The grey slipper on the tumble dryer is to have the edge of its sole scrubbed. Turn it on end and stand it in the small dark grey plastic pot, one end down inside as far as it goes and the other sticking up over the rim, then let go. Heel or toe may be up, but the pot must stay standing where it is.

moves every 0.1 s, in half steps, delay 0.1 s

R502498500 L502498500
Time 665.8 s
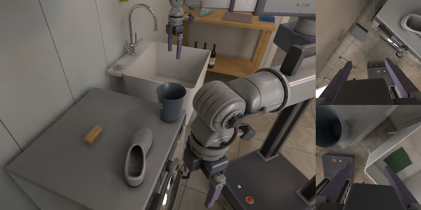C540 R520614478500600500460500592080e545551475 L524614308500600500460500592080e547551318

R502502500 L502502500
R502510500e500512500 L502510500e500512500
R500524500e500526500 L500524500e500526500
R500536500e500538500 L500536500e500538500
R502548500e500544500 L500548500e500544500
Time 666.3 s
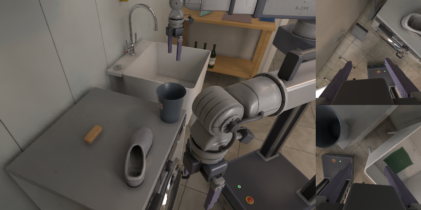C540 R520617478500600500460500592080e545553475 L524617308500600500460500592080e547553318

R502556500e502546500 L502556500e500546500
R502558500e500548500 L502558500e500548500
R502558500e500546500 L502558500e500546500
R502556500e500546500 L502556500e500546500
R500558500e500546500 L502558500e500546500
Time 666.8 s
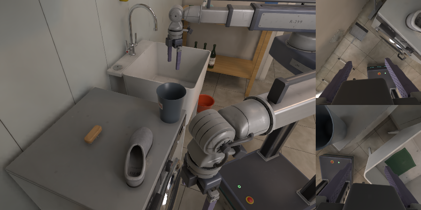C540 R520630478500600500460500592080e545566475 L524630308500600500460500592080e547566318

R500556500e500546500 L502556500e500546500
R502558500e500546500 L502558500e500546500
R502558500e502546500 L502558500e500546500
R502556500e500546500 L500556500e500546500
R502558500e500546500 L500558500e500546500
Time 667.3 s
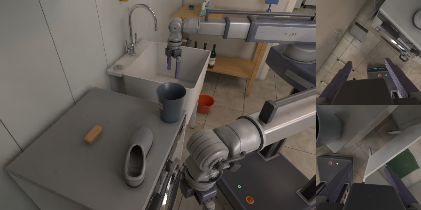C540 R520642478500600500460500592080e545578475 L524642308500600500460500592080e547578318

R502556500e500546500 L500556500e500546500
R500554500e500546500 L502554500e500546500
R500544498e500546500 L502544500e500546500
R502530498e500532500 L502530500e500532500
R502512500
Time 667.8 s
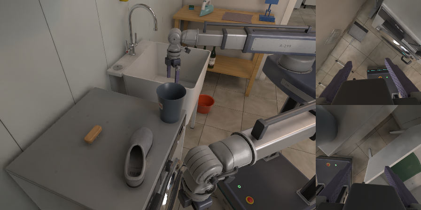C540 R520654478500600500460500592080e545590475 L524654308500600500460500592080e547590318

L502498500
hold
hold
R478498491499498504465 L500498500498500502500
R452496480497494509500 L502498500499500504500
R425496466494490513500 L502498500497500507500
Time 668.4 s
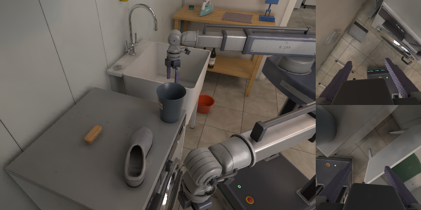C540 R518655477499600500459500591080e544592474 L524655308500600499460500592080e547592318

R409494454493488517500 L502498500497500509500
R405494443491486518500 L502498502497500509500
R410492432491486518500 L504496501497500509500
R419490424488484516500 L504496499495500509500
R428490417488482514500 L504496499495500509500
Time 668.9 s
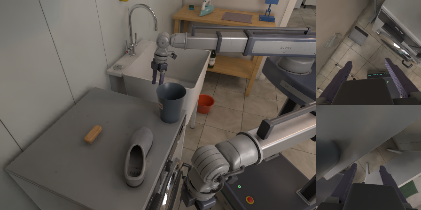C540 R496654465486599493450500587050e530592468 L524655308493600497460500592080e552592320

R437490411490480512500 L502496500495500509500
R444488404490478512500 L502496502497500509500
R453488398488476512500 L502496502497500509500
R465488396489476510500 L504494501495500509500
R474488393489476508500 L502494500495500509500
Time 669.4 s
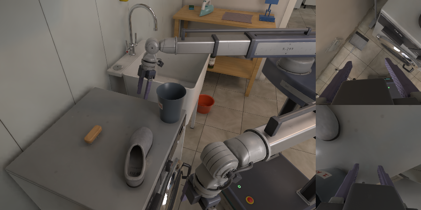C540 R480652441478596480435501576045e518592455 L525654309486599494460500592080e557592322

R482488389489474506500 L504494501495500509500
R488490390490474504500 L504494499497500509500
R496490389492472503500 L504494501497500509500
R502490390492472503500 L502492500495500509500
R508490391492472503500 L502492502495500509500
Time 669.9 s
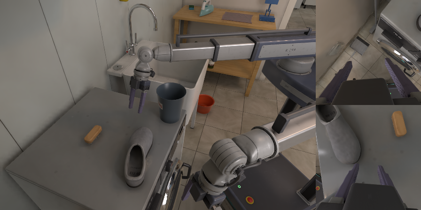C540 R475650413480592467419504558045e512592437 L525653309478597490460500592080e562592325

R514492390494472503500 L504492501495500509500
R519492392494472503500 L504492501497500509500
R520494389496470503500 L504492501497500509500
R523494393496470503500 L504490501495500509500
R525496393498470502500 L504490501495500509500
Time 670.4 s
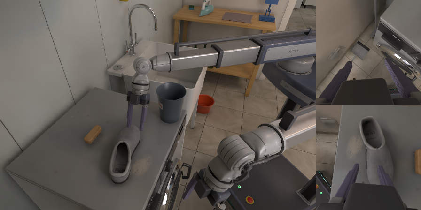C540 R478649384488590459407503536045e510592417 L526652309471595487460500592080e567592327

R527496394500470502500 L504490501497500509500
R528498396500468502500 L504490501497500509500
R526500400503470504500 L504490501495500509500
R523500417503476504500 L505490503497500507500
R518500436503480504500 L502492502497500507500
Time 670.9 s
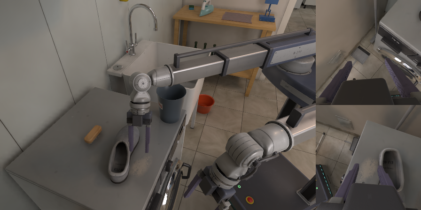C540 R485649357497590458400501509045e509592394 L527650309464592484460500592080e572592329

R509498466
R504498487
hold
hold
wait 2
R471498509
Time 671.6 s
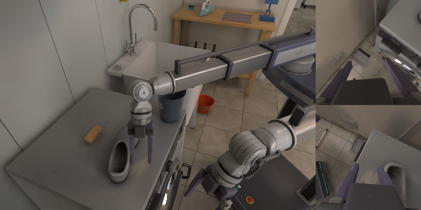C540 R487649348500591459400500500045e510592385 L527649309461591483460500592080e574592330

R440498516
R422498521
R430498520
R460498513
R485496507
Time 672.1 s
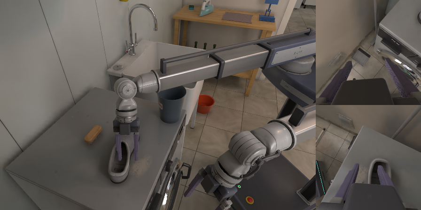C540 R474649351500591458400500500045e497592388 L527649309461591483460500592080e574592330

hold
hold
hold
hold
R502502502 L502502502
R502514502e500516500 L502514502e500516500
